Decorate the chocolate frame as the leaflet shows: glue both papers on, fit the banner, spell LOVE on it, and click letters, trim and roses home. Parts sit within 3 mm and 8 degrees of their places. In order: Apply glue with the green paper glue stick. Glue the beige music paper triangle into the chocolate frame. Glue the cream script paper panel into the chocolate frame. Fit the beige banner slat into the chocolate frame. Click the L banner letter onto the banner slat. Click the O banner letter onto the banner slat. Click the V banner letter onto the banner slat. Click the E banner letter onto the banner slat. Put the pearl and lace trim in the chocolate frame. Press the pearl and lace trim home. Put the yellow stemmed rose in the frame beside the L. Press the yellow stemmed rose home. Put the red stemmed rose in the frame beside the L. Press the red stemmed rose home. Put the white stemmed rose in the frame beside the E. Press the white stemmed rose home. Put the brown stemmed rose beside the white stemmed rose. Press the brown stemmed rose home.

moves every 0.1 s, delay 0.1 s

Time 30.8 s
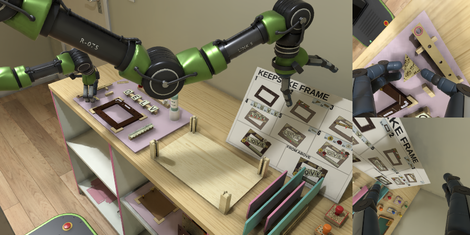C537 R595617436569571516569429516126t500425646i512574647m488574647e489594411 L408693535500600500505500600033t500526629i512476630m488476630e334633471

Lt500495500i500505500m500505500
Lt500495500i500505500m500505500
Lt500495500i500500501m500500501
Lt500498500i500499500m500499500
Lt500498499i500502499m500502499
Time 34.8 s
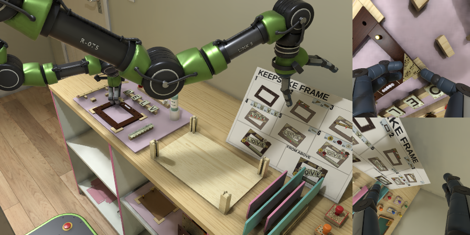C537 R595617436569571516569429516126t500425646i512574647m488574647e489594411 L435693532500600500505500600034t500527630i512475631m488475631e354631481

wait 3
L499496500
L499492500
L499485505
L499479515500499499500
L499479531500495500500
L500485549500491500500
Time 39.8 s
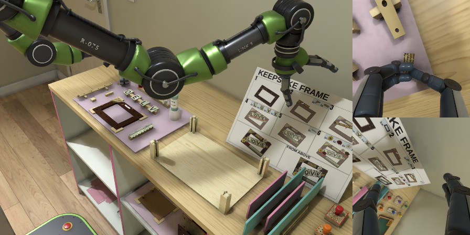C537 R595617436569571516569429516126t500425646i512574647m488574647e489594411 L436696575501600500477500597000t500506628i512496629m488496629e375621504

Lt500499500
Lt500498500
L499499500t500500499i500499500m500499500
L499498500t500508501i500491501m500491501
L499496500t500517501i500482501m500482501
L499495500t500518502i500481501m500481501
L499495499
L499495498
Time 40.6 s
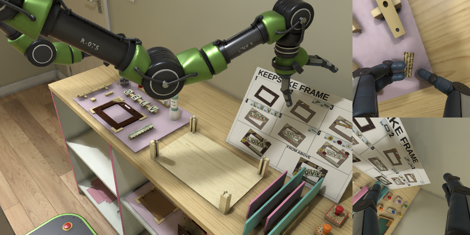C537 R595617436569571516569429516126t500425646i512574647m488574647e489594411 L437695575501600500477500597027t500523629i512479631m488479631e375621504

L499495496t500502500
L500495495
L500495495
L500495495
L500496496
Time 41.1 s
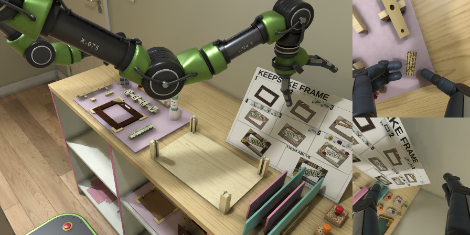C537 R595617436569571516569429516126t500425646i512574647m488574647e489594411 L437693574501600500477500597034t500526630i512475631m488475631e374621503

hold
hold
hold
hold
L498504499
L498508499
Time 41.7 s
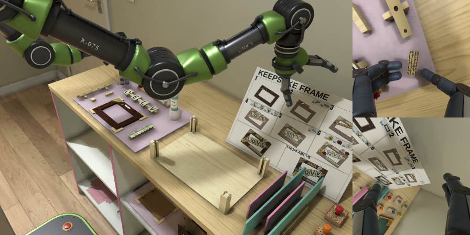C537 R595617436569571516569429516126t500425646i512574647m488574647e489594411 L437692573501600500477500597034t500526630i512475631m488475631e374622502

L498511500
L499510500
hold
L498503500
hold
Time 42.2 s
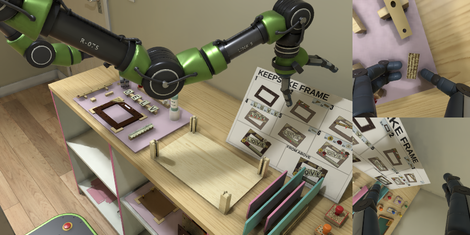C537 R594617436569571516569429516126t500425646i512574647m488574647e489594411 L437695573501600500477500597033t500526629i512475631m488475631e374621502

hold
Lt500497501i500505500m500505500
Lt500496501
Lt500496501i500505500m500505500
Lt500495501i500505500m500505500
Lt500495500i500505500m500505500
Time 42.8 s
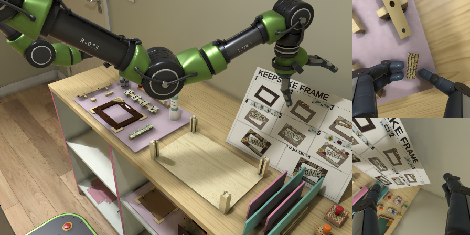C537 R594617436569571516569429516126t500425646i512574647m488574647e489594411 L437695573501600501477500597026t500522629i512480631m488480631e374621502

Lt500495500i500505500m500505500
Lt500495500i500505500m500505500
Lt500496501i500505500m500505500
Lt500496501i500505500m500505500
Lt500496501i500505500m500505500
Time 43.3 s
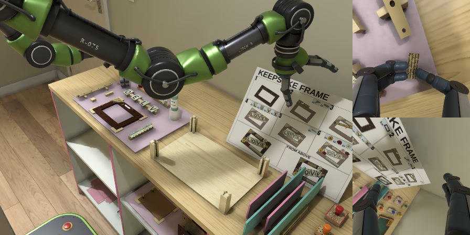C537 R595617436569571516569429516126t500425646i512574647m488574647e489594411 L437696573501600500477500597011t500515629i512487631m488487631e374621502

Lt500499500i500501499m500501499
Lt500497497i500503497m500503497
Lt500496497
hold
Li500504498m500504498
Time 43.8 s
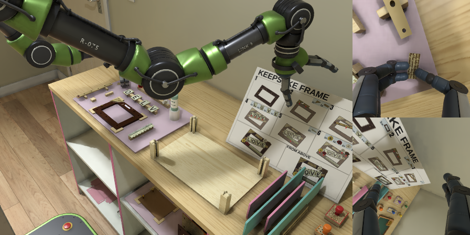C537 R595617436569571516569429516126t500425646i512574647m488574647e489594411 L437696573501600500477500597010t500515629i512488631m488488631e374621502

hold
hold
L498493497
L499484495500501501500
L501476490500502501500
L502474485500504500500
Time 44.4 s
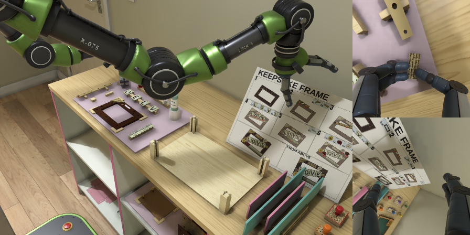C537 R595617436569571516569429516126t500425646i512574647m488574647e489594411 L437694572500600500477500597010t500515629i512488631m488488631e374622502

L503481478500509500500
L504489472500515500500
L506495467500520500500
L507498463499523500500
L507499461499524500500
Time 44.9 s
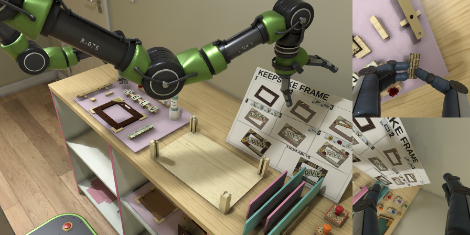C537 R594617436569571516569429516126t500425646i512574647m488574647e489594411 L439687564500600501491499600010t500515629i512488631m488488631e370625496

L507500460499524500500
L507500459500524500500
L507500459500524499500
L507500459500525499500
L507499459499525499500
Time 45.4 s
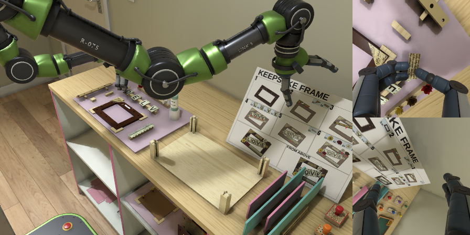C537 R595617436569571516569429516126t500425646i512574647m488574647e489594411 L442687548500600500524500597010t500515629i512488631m488488631e362629487

L507499459499525500500
L507499459499524500500
L508500459500524500500
L508500460500524499500
L507500464500523499500
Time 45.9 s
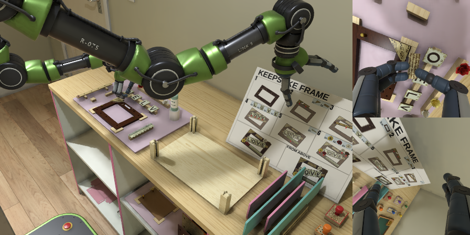C537 R595617436569571516569429516126t500425646i512574647m488574647e489594411 L445687531500600500555500584010t500515629i512488631m488488631e356631481

L505501470499521500500
L503506477499514500500
L502511482499508500500
L501510488
hold
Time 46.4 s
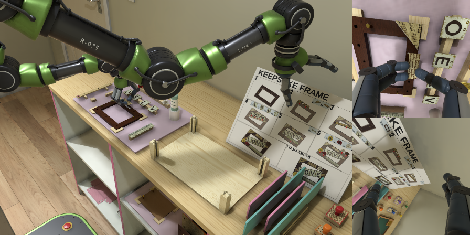C537 R595617436569571516569429516126t500425646i512574647m488574647e489594411 L447689519499600500574500567010t500515629i512488631m488488631e353632479

hold
hold
hold
L498504500
L497507501501499499500
L497509501t500494497i500503499m500503499
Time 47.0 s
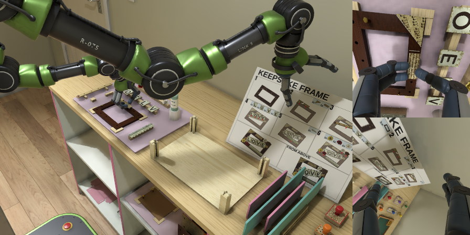C537 R595617436569571516569429516126t500425646i512574647m488574647e489594411 L448691518500600500575500567010t500515629i512488631m488488631e352632478

L498508501
hold
hold
hold
Lt500496498i500503499m500503499
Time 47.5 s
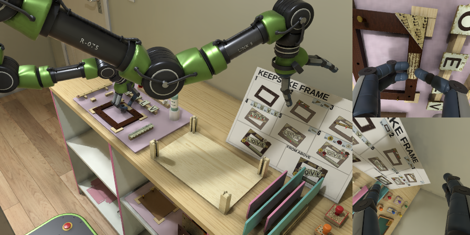C537 R594617436569571516569429516126t500425646i512574647m488574647e489594411 L447693518501600500574499567010t500515629i512488631m488487631e352632478

Lt500499500i500501500m500501500
Lt500501500i500499500m500499500
Lt500502500i500498500m500498500
Lt500504500i500496500m500496500
Lt500506500i500495500m500495500
Lt500512501i500487500m500488500
Lt500511501i500489499
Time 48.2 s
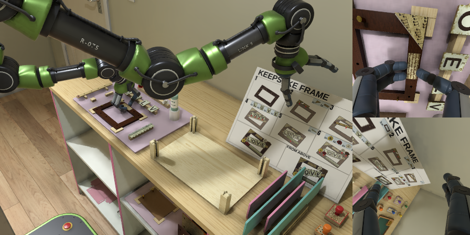C537 R595617436569571516569429516126t500425646i512574647m488574647e489594411 L447694518501600500574499567019t500519629i512483631m488483631e352632478

Lt500504500i500494499m500494499
hold
Lt500498500i500501500
hold
L499498500
L499493500m500501500
L497487500
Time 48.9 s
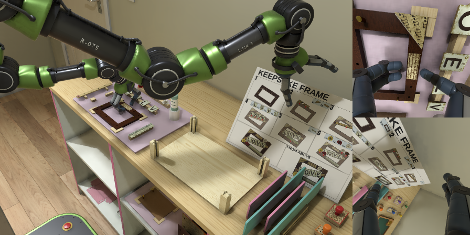C537 R595617436569571516569429516126t500425646i512574647m488574647e489594411 L447694518501600500574499567032t500525629i512476630m488476630e352632478

L493480504500499500500
L487475508500496500500
L481479514500487500500
L475487518499477500500
L471495521499469500500
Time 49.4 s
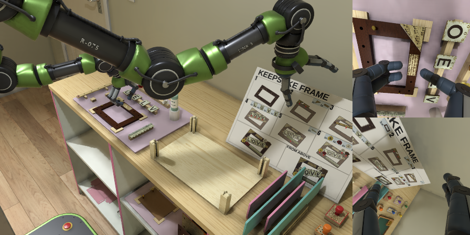C537 R595617436569571516569429516126t500425646i512574647m488574647e489594411 L445686520501600501571499570032t500525629i512476630m488476630e350632478

L469498523500465500500
L468499525500464500500
L467499525501464500500
L467500525500464500500
L467500525500464501500
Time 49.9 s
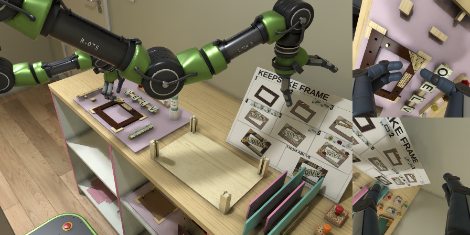C537 R595617436569571516569429516126t500425646i512574647m488574647e489594411 L433685529501600500533500594032t500525629i512476630m488476630e347632478

L467499525500464501500
L467499525500464501500
L467499525501464501500
L467500525500463501500
L467500525500463501500
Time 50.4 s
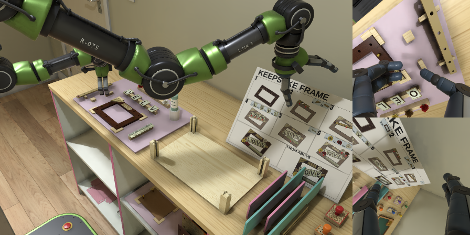C537 R595617436569571516569429516126t500425646i512574647m488574647e489594411 L421685540501600500484500599032t500525629i512476630m488476630e348632479

L467499524500464500500
L470499522500467500500
L473500519500472500500
L481500513500481501500
hold
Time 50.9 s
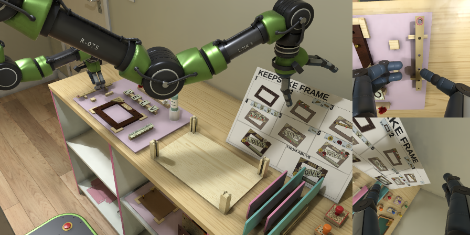C537 R595617436569571516569429516126t500425646i512574647m488574647e489594411 L409685549501600500440501580032t500525629i512476630m488476630e350632482

hold
hold
hold
L499507500
L498514500
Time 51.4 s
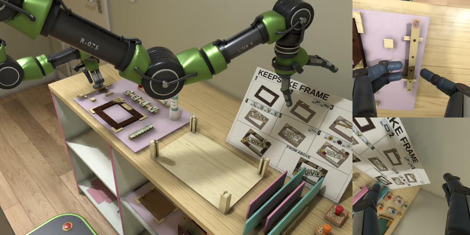C537 R595617436569571516569429516126t500425646i512574647m488574647e489594411 L406685551500600500433500574032t500525629i512476630m488476630e350632483

L498518500
L498517500
L498512500
hold
hold
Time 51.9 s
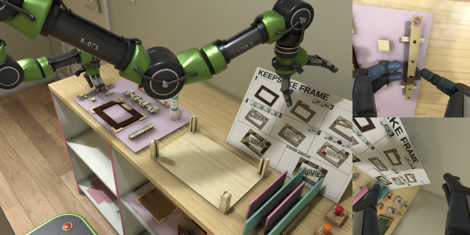C537 R595617436569571516569429516126t500425646i512574647m488574647e489594411 L406691551500600500433500574032t500525629i512476630m488476630e350632483

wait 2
Lt500495500i500505500m500505500
hold
Lt500495500i500505500
Lt500495500i500505500m500505500
Lt500495500i500505500
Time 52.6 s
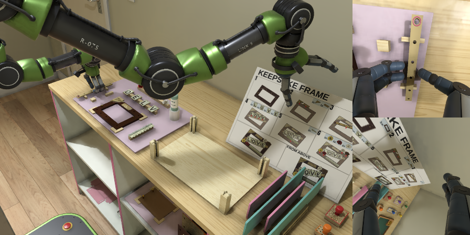C537 R595617436569571516569429516126t500425646i512574647m488574647e489594411 L406692551500600500433500574023t500520629i512480630m488481630e350632483

Lt500495500i500505500m500504500
Lt500495500i500505500m500505500
Lt500495500i500505500
Lt500495500i500505500m500505500
Lt500495500i500505500m500505500
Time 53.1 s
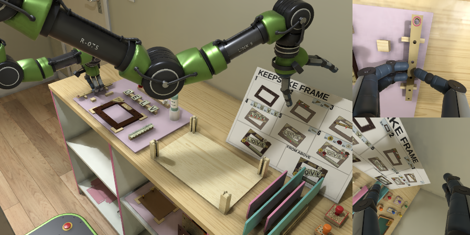C537 R595617436569571516569429516126t500425646i512574647m488574647e489594411 L406692551500600500433500574008t500513629i512488630m488487630e350632483

Lt500499500i500501500m500501500
Lt500496497i500503498m500502498
Lt500493495i500505496m500504497
Lt500492494i500507496m500506496
hold
hold
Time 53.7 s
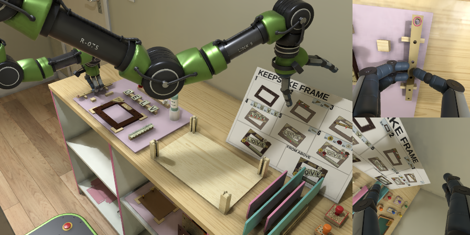C537 R595617436569571516569429516126t500425646i512574647m488574647e489594411 L406692551500600500433500574007t500512629i512488631m488488631e350632483

L501491498
L504484494t500493496i500509495m500501500
L508482489501505500500
L511486484500511500500
L515492478500518500500
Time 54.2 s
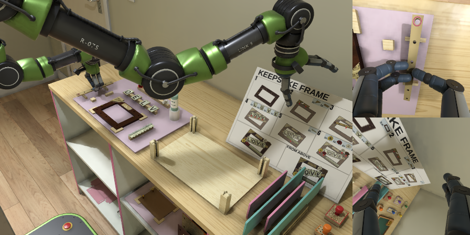C537 R595617436569571516569429516126t500425646i512574647m488574647e489594411 L407688550500600500434500575003t500510628i512486632m488494627e350632483

L518496475500522500500
L520499473500524500500
L521499472500525499500t500494497i500511493
L521499472500526499500
L520500472499526499500
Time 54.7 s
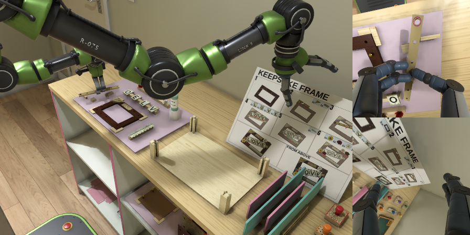C537 R595617436569571516569429516126t500425646i512574647m488574647e489594411 L415686540500600501458499591002t500510628i512486632m488494627e348632479

L520500472499526500500
L521500472499526500500
L521499472500526500500
L521499472500526499500
L520500471500526499500
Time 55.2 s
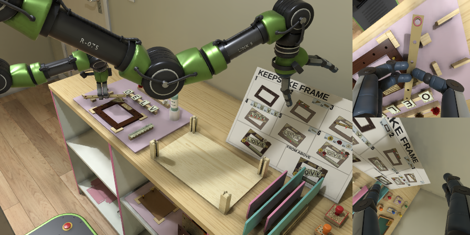C537 R595617436569571516569429516126t500425646i512574647m488574647e489594411 L423686529499600500492500600003t500510628i512487632m488494627e345633477

L520500471499526499500
L520500472500526499500
L521499472500525499500t500494497
L519499474500525500500
L518500476499524500500
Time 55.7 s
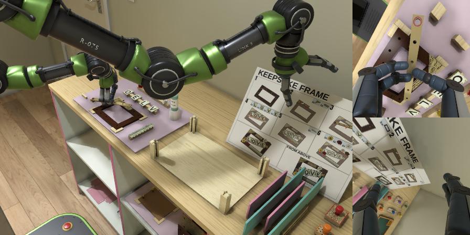C537 R595617436569571516569429516126t500425646i512574647m488574647e489594411 L432686517500600500528500596003t500510629i512487632m488494627e344633475

L515504480499519500500
L512508483499512499500
L507507489
hold
hold
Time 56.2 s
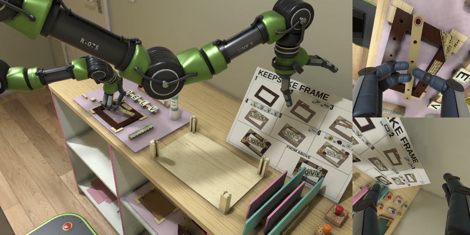C537 R595617436569571516569429516126t500425646i512574647m488574647e489594411 L438688509500600500550500587003t500511629i512487631m488494627e344633475

hold
L499500500
hold
L499501501500499500500
L499503502501498500500
L498505502501497500500
L498507501
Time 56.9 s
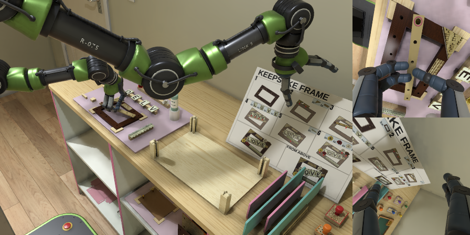C537 R595617436569571516569429516126t500425646i512574647m488574647e489594411 L438689509500600500549500587003t500511629i512487631m488494627e345633475

L498507501
L499508500
L499507500
hold
hold
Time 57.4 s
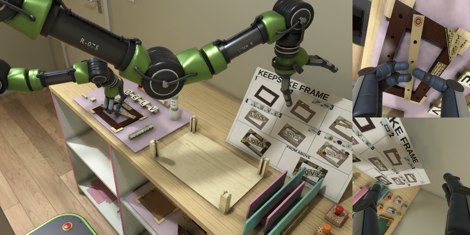C537 R595617436569571516569429516126t500425646i512574647m488574647e489594411 L438692509500600500548500588003t500511629i512487631m488494627e345633475

hold
Lt500495498i500508496
Lt500498499i500503499
Lt500501500i500499500m500499500
Lt500503500i500498500m500498500
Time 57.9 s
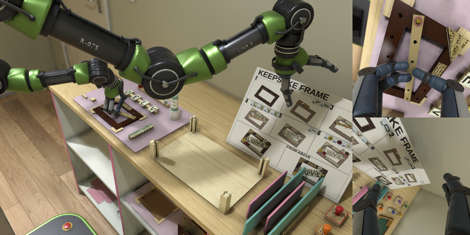C537 R594617436569571516569429516126t500425646i512574647m488574647e489594411 L438692509500600501548500588003t500511629i512487631m488494627e345633475

Lt500504500i500496500m500496500
Lt500505500i500495500m500495500
Lt500512500i500489500m500486502
Lt500516500i500485499m500481502
Li500489499m500483502
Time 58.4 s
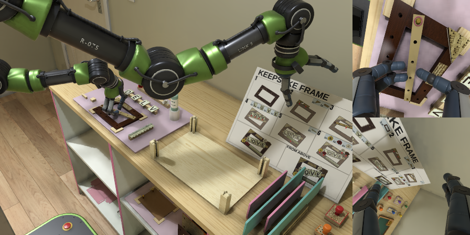C537 R595617436569571516569429516126t500425646i512574647m488574647e489594411 L438693509500600500548500588022t500521629i512479631m488484629e345633475

hold
Lt500503500i500498500m500495501
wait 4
L499499500
L499498500
L499493500
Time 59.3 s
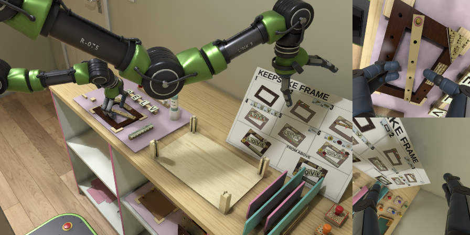C537 R595617436569571516569429516126t500425646i512574647m488574647e489594411 L438693509500600500548500588044t500531629i512470630m488470630e345633475

L500488501
L507483505500502500500
L516482510499504500500
L531486517499509501500
L543492523498514501500
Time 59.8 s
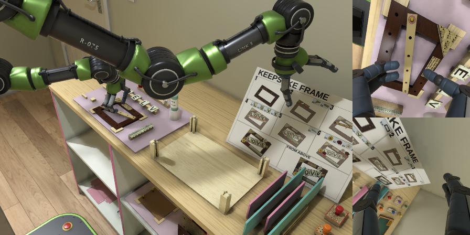C537 R594617436569571516569429516126t500425646i512574647m488574647e489594411 L441688511500600500550500587044t500531629i512470630m488470630e347633476

L552497528498519501500
L554498530498520501500
L547498527499518500500
L537498521499514500500
L522498513
